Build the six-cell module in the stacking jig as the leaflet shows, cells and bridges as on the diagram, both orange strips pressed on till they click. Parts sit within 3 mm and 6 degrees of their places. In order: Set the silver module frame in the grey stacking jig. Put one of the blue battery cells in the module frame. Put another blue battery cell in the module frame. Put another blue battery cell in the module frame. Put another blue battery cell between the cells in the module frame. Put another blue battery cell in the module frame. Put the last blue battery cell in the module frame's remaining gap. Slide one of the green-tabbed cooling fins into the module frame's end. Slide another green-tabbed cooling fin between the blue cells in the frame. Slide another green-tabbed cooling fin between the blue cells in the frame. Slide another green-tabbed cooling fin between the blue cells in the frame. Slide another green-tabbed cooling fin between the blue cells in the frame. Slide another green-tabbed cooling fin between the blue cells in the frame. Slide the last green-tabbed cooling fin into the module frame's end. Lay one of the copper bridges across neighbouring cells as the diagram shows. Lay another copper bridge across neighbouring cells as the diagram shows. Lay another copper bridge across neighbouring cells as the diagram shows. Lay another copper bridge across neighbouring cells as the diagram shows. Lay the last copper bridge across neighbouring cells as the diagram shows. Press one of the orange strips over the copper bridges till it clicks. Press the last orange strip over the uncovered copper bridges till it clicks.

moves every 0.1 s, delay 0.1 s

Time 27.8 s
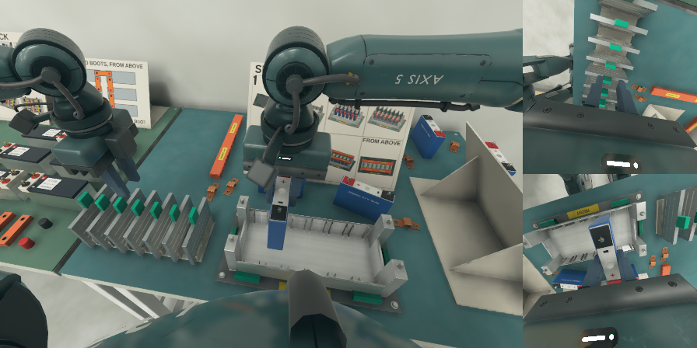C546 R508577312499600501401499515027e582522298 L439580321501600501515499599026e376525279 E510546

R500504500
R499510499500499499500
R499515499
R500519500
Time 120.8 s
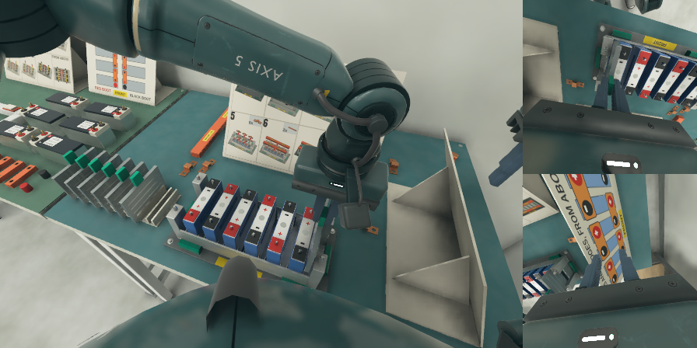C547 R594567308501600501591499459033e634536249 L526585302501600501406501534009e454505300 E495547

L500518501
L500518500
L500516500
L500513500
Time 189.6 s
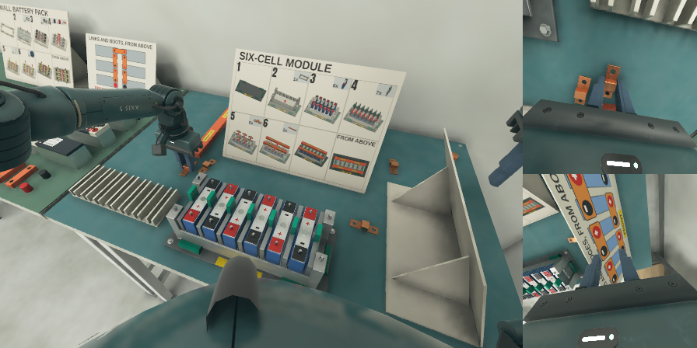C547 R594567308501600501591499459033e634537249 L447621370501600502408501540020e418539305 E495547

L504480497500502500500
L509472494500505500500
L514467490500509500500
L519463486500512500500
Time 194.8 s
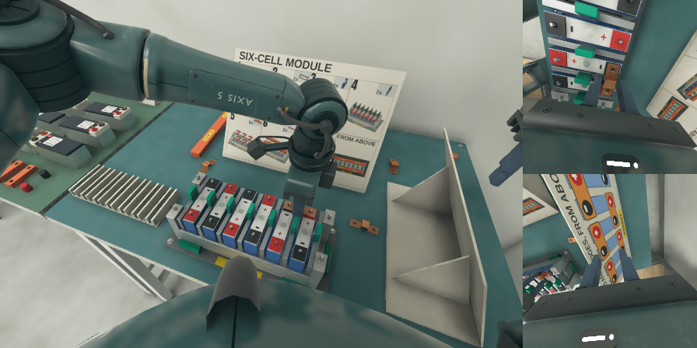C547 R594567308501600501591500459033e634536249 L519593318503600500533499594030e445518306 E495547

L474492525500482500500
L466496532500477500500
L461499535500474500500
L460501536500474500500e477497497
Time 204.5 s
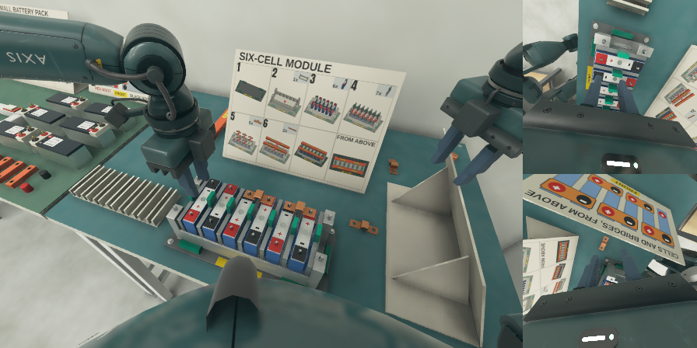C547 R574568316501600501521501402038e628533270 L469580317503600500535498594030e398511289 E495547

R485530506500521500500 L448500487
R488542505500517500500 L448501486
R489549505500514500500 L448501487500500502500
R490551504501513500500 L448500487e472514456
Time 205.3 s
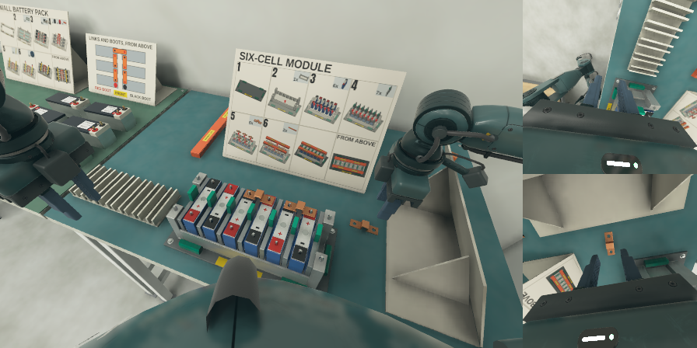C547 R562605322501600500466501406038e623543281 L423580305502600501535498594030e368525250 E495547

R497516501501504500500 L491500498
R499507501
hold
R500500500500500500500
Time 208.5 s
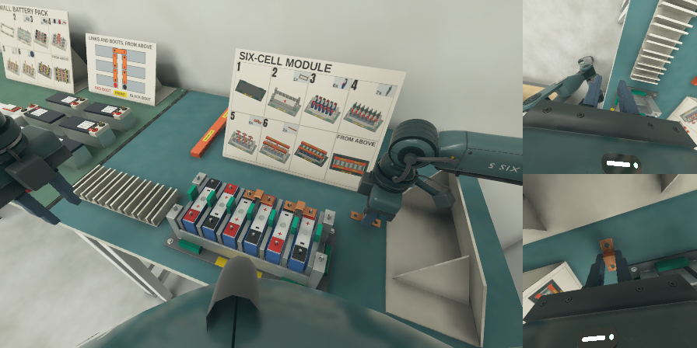C547 R557609323501600501461502408019e620543285 L419580305502600501535498594030e368526248 E495547

R470459504
R467460505
R466465505499499500500e475484528 Le500500500
R461474505
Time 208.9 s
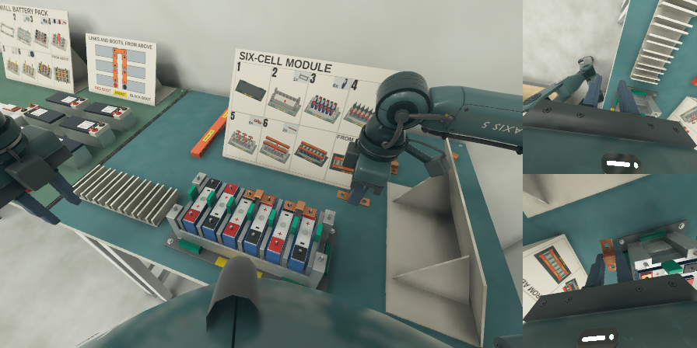C547 R544591325500600501462501408019e611537297 L419580305502600501535498594030e368526248 E495547

R456483506500499500500
R451492507
R448498507
R447501507500499500500
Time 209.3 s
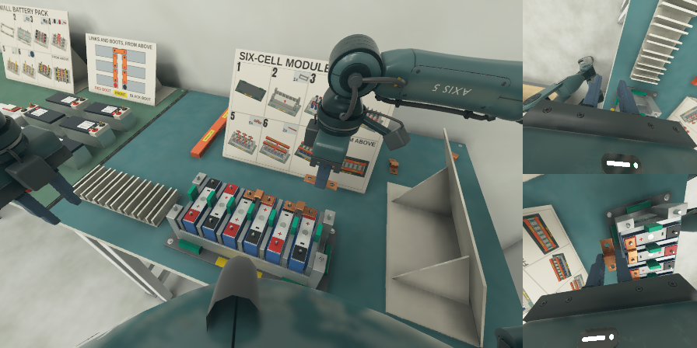C547 R523585327500600501463501407019e592535310 L419580305501600501535498594030e368526248 E495547

R448501507
R448503507501499501500
R449505507501499501500
R450507507500499501500
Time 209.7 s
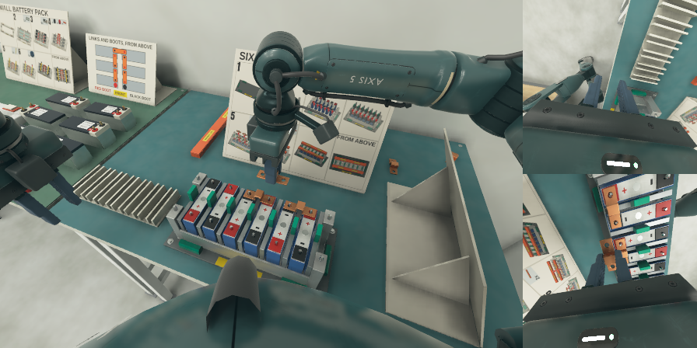C547 R500586330500600501465501406019e570536318 L419580305501600501535498594030e368526248 E495547

R452509507500499501500
R461509506
R471507504501499500500
R484505503
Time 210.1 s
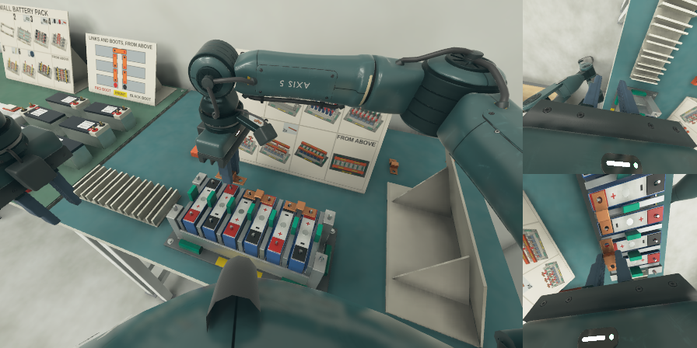C547 R481589333500600500466500406019e553537319 L419580305502600501535498594030e368526248 E495547

R494502501
hold
hold
hold
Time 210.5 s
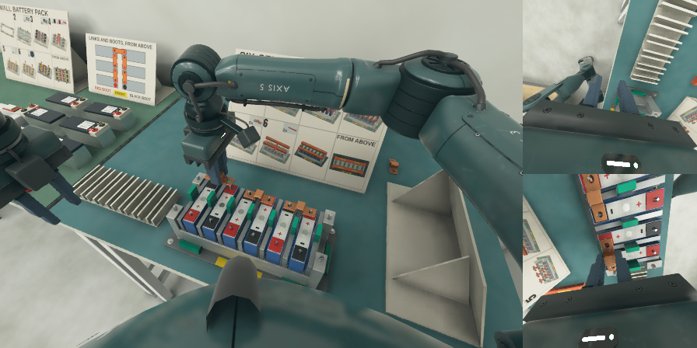C547 R478590333500600501466501406019e551537319 L419580305502600501535498594030e368526248 E495547

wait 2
R501502501
R501504502
R500506502500501501500
R500509501
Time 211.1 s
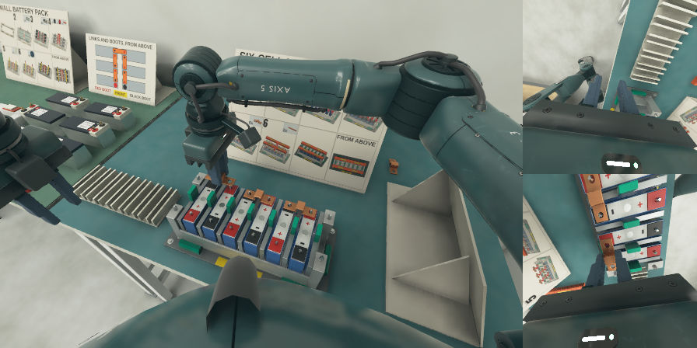C547 R478591333500600500466500406019e551538319 L419580305502600501535498594030e368526248 E495547

R500511501
R500510501
R500508500
R500507500
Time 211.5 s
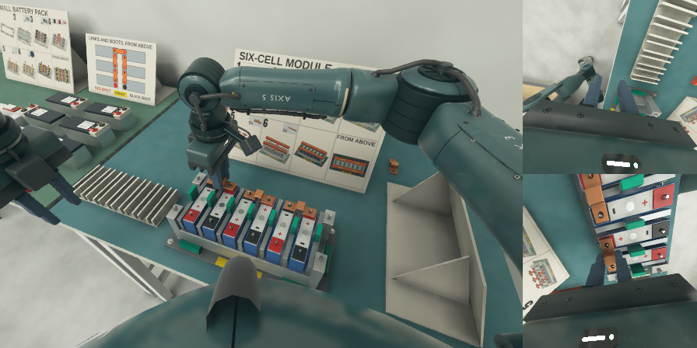C547 R478596334499600500465500406019e552541319 L419580305502600501535498594030e368526248 E495547

hold
R500502500
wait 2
R500502500499500500510
hold
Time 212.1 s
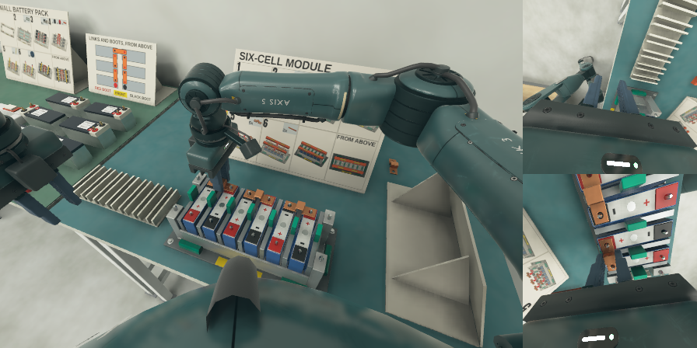C547 R478597334500600501465501406019e551541319 L419580305502600501535498594030e368526248 E495547

R500502500
hold
hold
hold
R500496500
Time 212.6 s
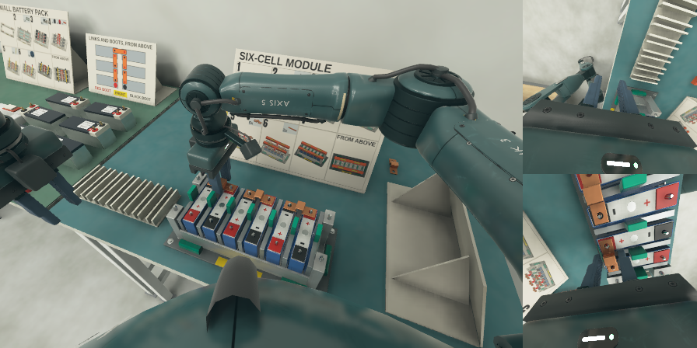C547 R478597334500600500465500406029e551541319 L419580305502600501535498594030e368526248 E495547

R501492500
R504486500500502500500
R509480500500503500509
R520475500500507500500
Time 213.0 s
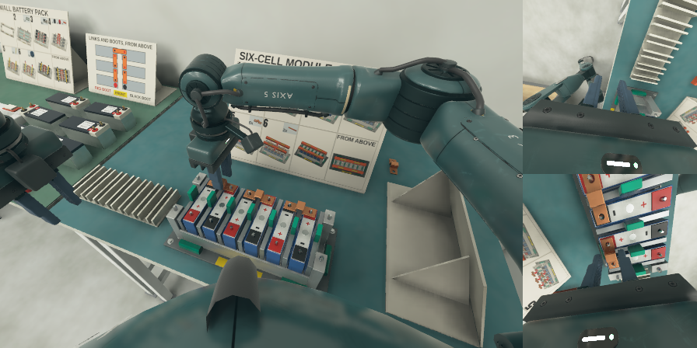C547 R480593334500600500464500407030e552539319 L419580305502600501535498594030e368526248 E495547

R532472501500511500500e531483499
R540472501500513500500e537484497
R544472501500514500500e540485494
R547474501500515500500
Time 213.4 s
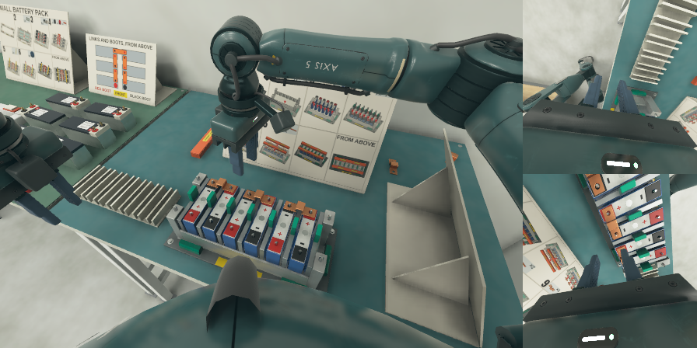C547 R497579334499600501446500416038e570531318 L419580305502600501535498594030e368526248 E495547

R548476502500516500500
R549481505499517499500
R550488509499517499500
R552495511500518500500
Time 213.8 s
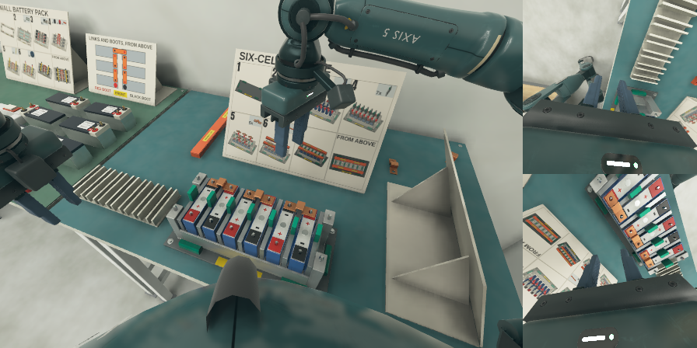C547 R519570337499600501426500432038e588528311 L419580305502600501535498594030e368526248 E495547

R553499512500519500500
R553500513500519499500
R552500514500518499500
R552501515500518500500
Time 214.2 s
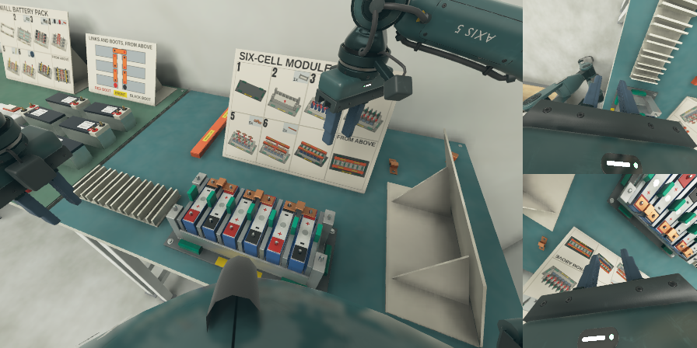C547 R542570342499600501410500456038e604530302 L419580305502600501535498594030e368526248 E495547

R551500516500518500500
R550500519500518499500
R548500524500518499500
R546500527500518500500e507497492
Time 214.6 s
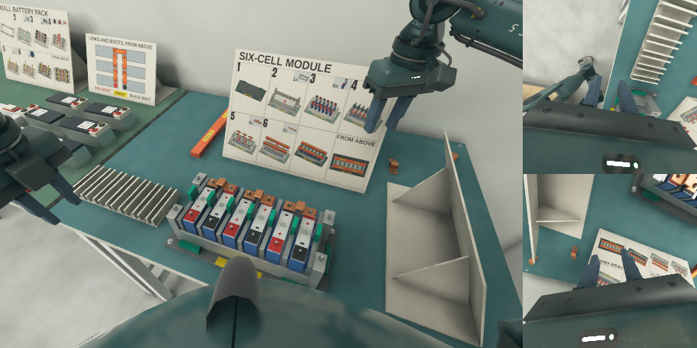C547 R565570351500600501401500483038e612531295 L419580305502600501535498594030e368526248 E495547

R546500529500518500500
R546499529500518499500
R545500529500518499500
R542503528501517499500
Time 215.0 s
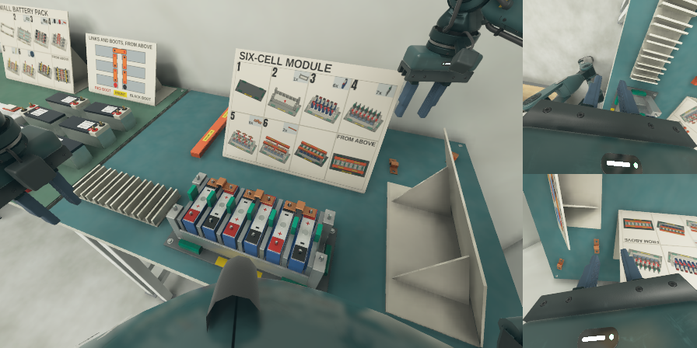C547 R585570363499600500401499511038e612530295 L419580305502600501535498594030e368526248 E495547

R538509526501515499500
R526521519501511499500
R516534512501506499500
R507545506500503500500
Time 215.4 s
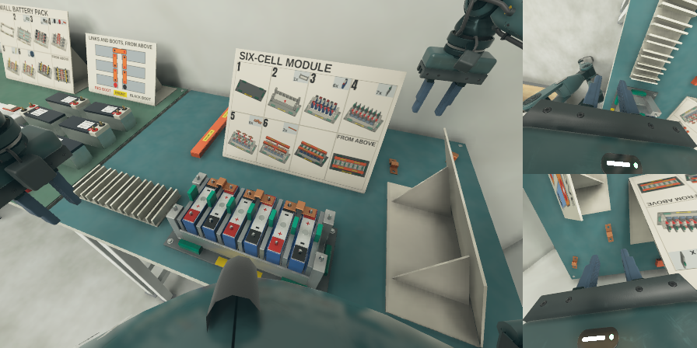C547 R598579372500600501404500528038e609533298 L419580305502600501535498594030e368526248 E495547

R502552502500501500500
R499554501
R499551500
R499542500
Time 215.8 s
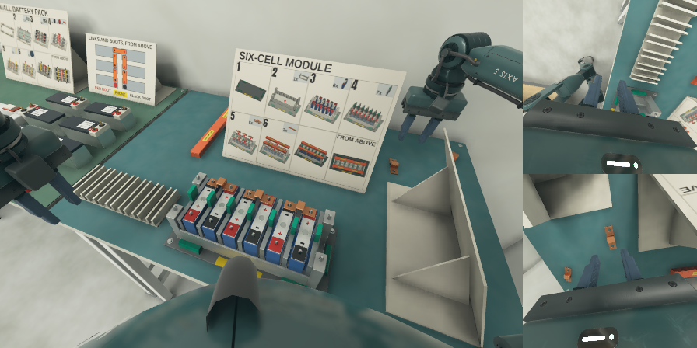C547 R598602372500600500404500529038e609542298 L419580305502600501535498594030e368526248 E495547

R500531500
R500517500
R500506500
hold
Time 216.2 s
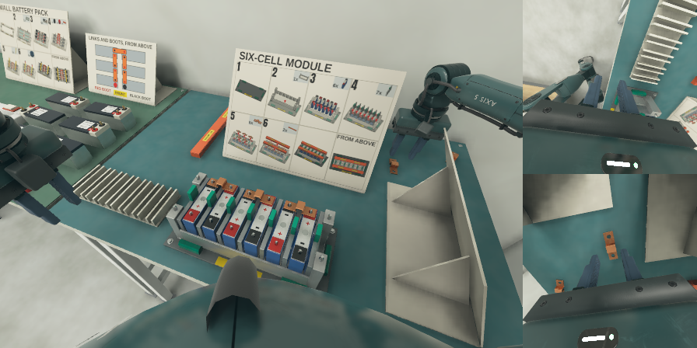C547 R598611372500600500404500529038e608546299 L419580305502600501535498594030e368526248 E495547

hold
R499503500
R499506501
R498510501500501500500
R498514500
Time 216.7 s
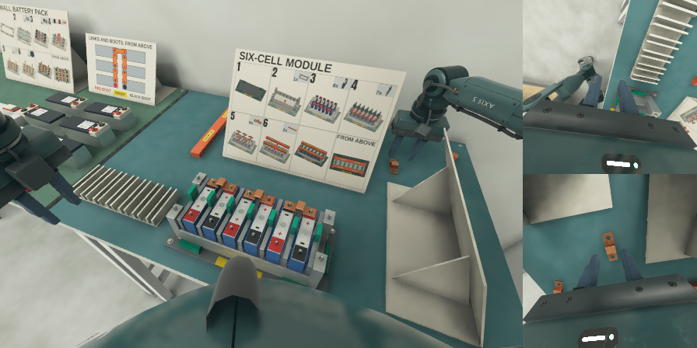C547 R598612372500600501404500529038e608547299 L419580305502600501535498594030e368526248 E495547

R499517500
R500517500
R500512500
R500508500
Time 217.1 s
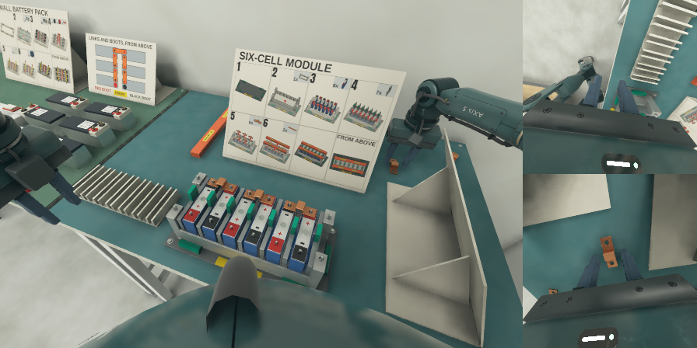C547 R597619372500600500405500530038e606550299 L419580305502600501535498594030e368526248 E495547

R500504500
hold
hold
R500500500500500500462
hold
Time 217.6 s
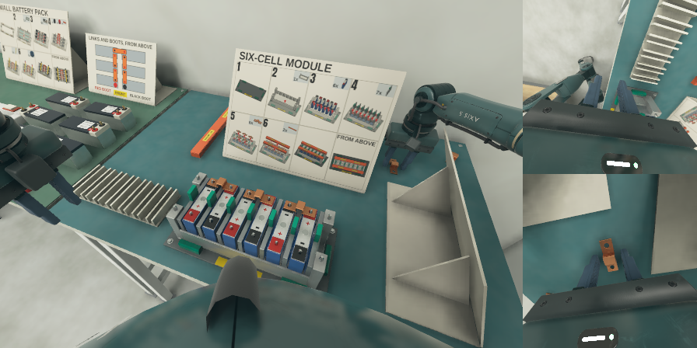C547 R597621372500600501405500530038e606551300 L419580305502600501535498594030e368526248 E495547

hold
hold
hold
hold
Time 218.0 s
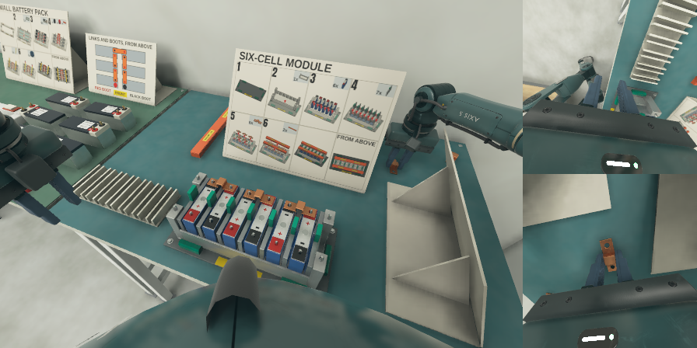C547 R597621372500600500405500530020e606551300 L419580305502600501535498594030e368526248 E495547

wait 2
R500497500
R500492500
R500484500
R500475500
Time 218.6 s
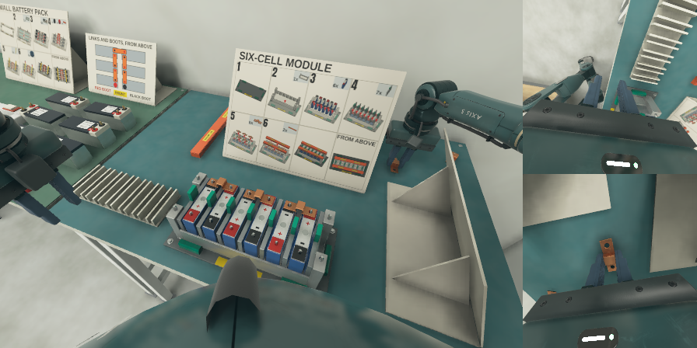C547 R597618372500600501404500530019e607549299 L419580305502600501535498594030e368526248 E495547

R500465500
R501456500e505479498
R500451500
R500448500
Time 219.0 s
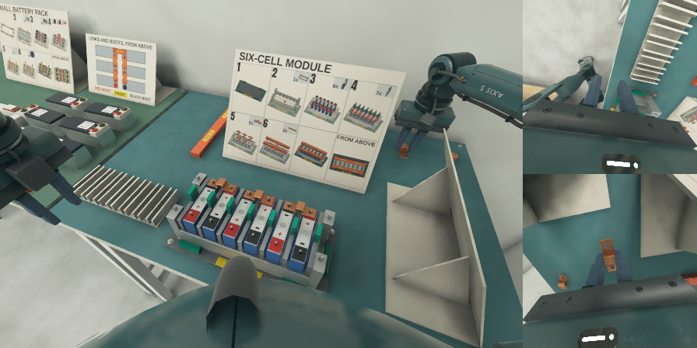C547 R597600372500600501405500530019e609541298 L419581305502600501535498594030e368526248 E495547

R500447500
R499447499
R494454495500498500500
R487463489500495500500
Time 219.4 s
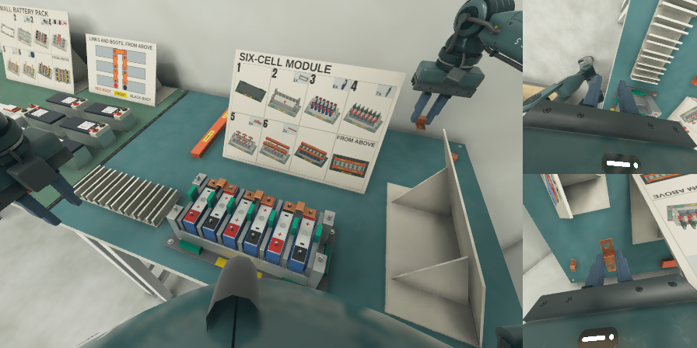C547 R596577371500600501404500529019e609533298 L419581305502600501535498594030e368526248 E495547

R478477479499490500500
R468489471499486500500
R463496466500484500500
R461499464499483500500
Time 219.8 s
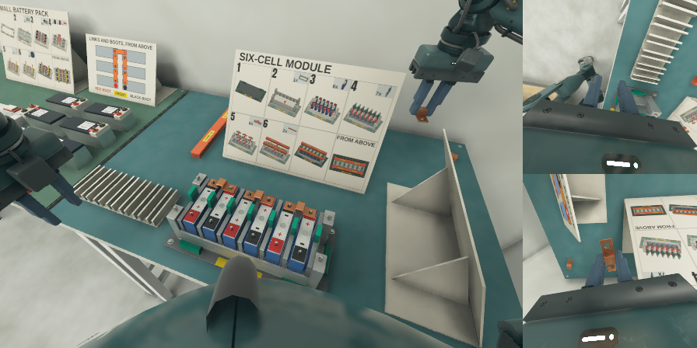C547 R584570360501600502400501510019e614532293 L419581305502600501535498594030e368526248 E495547

R460501464499483501500
R459501464499483501500e504498495
R459501464499482500500
R457501466499482501500
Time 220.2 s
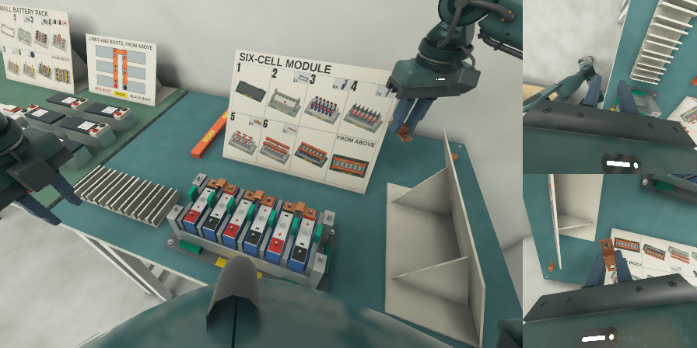C547 R566571344501600502401502483019e616531291 L419581305502600501535498594030e368526248 E495547

R455501469499483501500
R453501473499483501500
R451501475499482501500
R450501476500482500500e476494522
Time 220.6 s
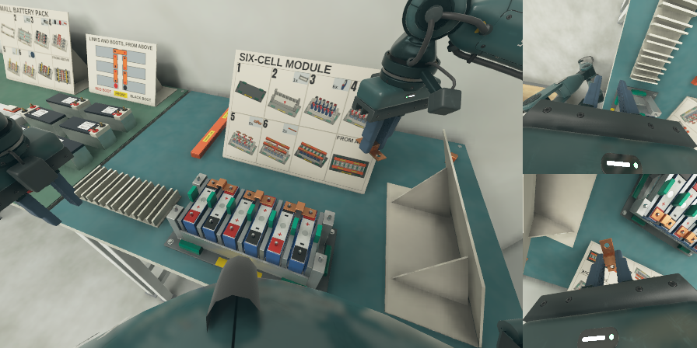C547 R546571332500600501410501457019e610531297 L419581305502600501535498594030e368526248 E495547

R450500477500482500500e472492523
R451500478500482501500
R451501478499482501500
R452504479499483500500
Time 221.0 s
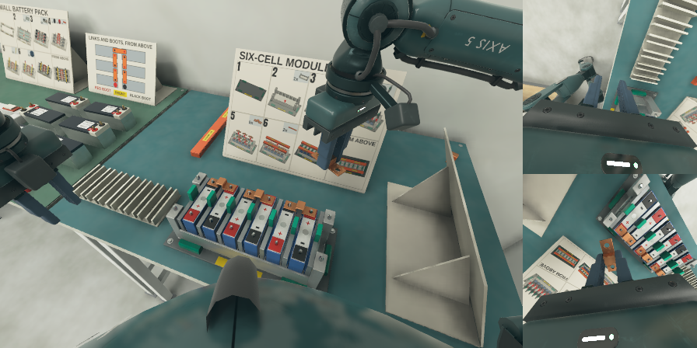C547 R523570321500600501425501434019e596528307 L419580305501600501535498594030e368526248 E495547

R453510482500484500500
R453516485500484501500
R454522488500484501500
R454525490500485501500
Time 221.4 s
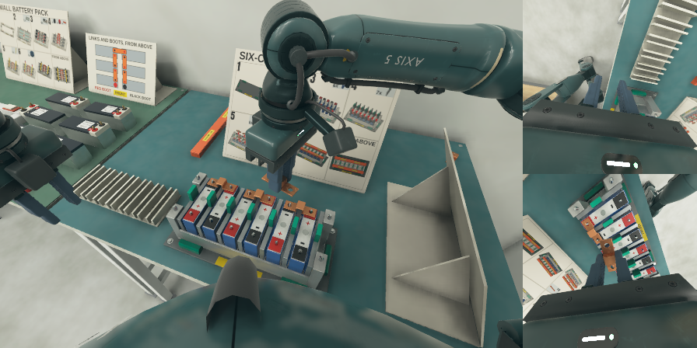C547 R502577315500600501444501417019e577530316 L419580305501600501535498594030e368526248 E495547

R455526490500486500500
R457526490500486500500
R465521492500488501500
R474515495501492501500e475503501
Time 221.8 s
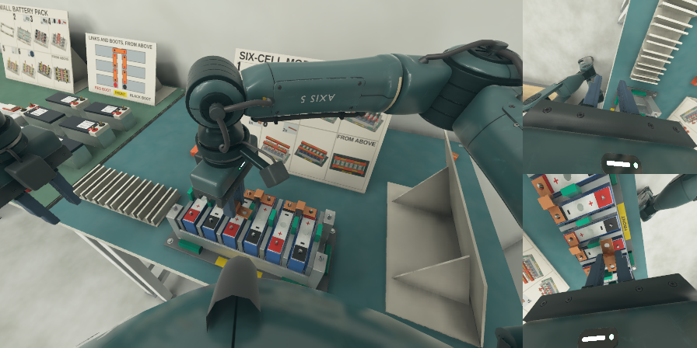C547 R484588310500600500462500407019e558535319 L419580305502600501535498594030e368526248 E495547

R486509498501496501500e486500500
R495503499500498501500
hold
R500500500
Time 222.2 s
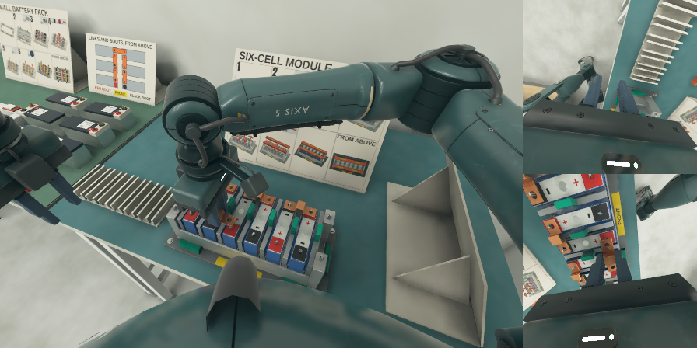C547 R480590309499600501466500406019e554535319 L419580304502600501535498594030e368526248 E495547

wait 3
R500501500
R500503500
R501506500499501500500
R501509500
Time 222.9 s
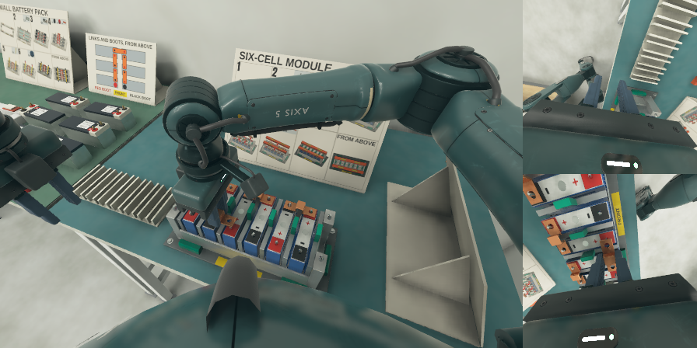C547 R480591309499600500466500406019e555536319 L419580305502600501535498594030e368526248 E495547

R500511500
R500510500
R500508500
R500506500
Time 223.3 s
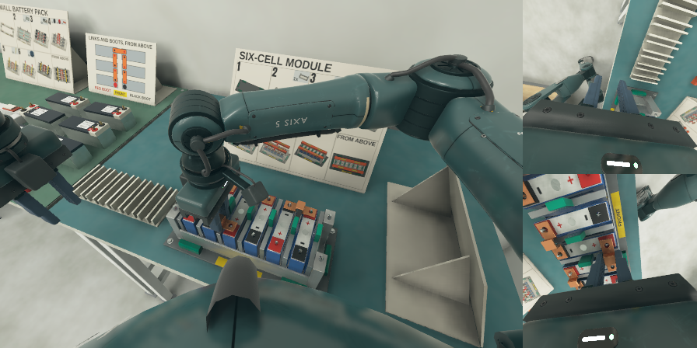C547 R480596309499600500465500406019e555539319 L419580305502600501535498594030e368526248 E495547

R500504500
hold
hold
R500501500499500500510
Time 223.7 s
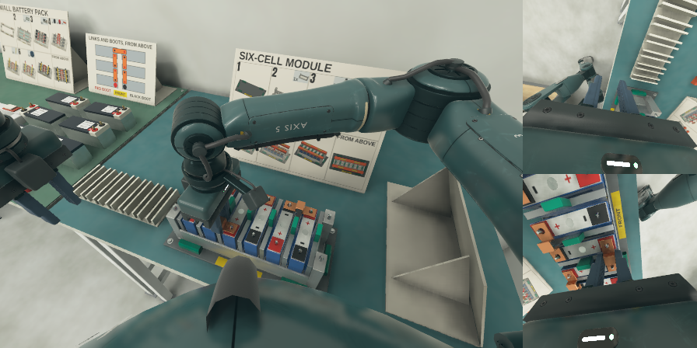C547 R480597309499600500465500406019e555539319 L419580305502600501535498594030e368526248 E495547

hold
hold
hold
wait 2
R500497500
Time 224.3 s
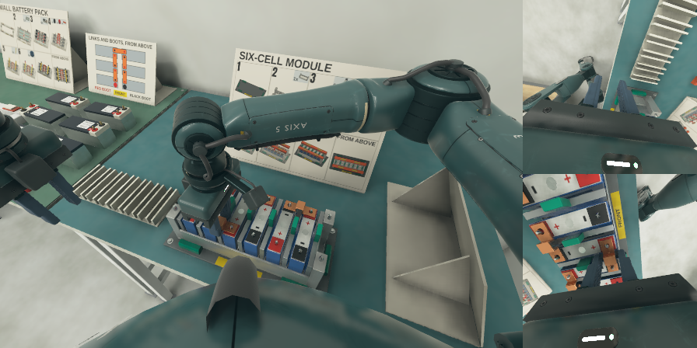C547 R480597309499600499465499406029e555539319 L419580305502600501535498594030e368526248 E495547

R500492500
R503485501500501500500
R508479504501503500508
R518474508501507501500
